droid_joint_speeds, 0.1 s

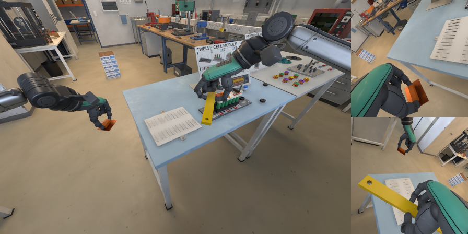R joints 97 45 -74 98 107 -72 -24, 496 -67 214, 0 1 -100, 23 97 1, 12, tips 17 28 107, 18 65 107, 6 45 63, -11 43 56, -22 42 51. L joints 94 89 -86 127 66 -61 41, 463 317 119, 1 0 -100, -100 4 -1, 22, tips 16 -21 124, 15 -71 126, 6 -46 63, -10 -43 55, -22 -42 51. Torso joints 242. Base. Head 6 35. Camera 143 9 451, 74 8 -67, 10 -99 -1

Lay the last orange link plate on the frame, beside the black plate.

[-0.01, 0.00, 0.00, -0.02, 0.01, 0.00, -0.02, 1.00, 0.000, 0.000, 0.000, 0.000, 0.000, 0.000, 0.000, 0.000, 0.000, 0.000, 0.000, 0.000, 0.000, 0.000, 0.000, 0.00, -0.03, 0.00, -0.01, -0.01, -0.01, 0.01, 0.93, 0.000, 0.000, 0.000, 0.000, 0.000, 0.000, 0.000, 0.000, 0.000, 0.000, 0.000, 0.000, 0.000, 0.000, 0.000, 0.000, -0.012, -0.152, 0.17, 0.00, 0.00]
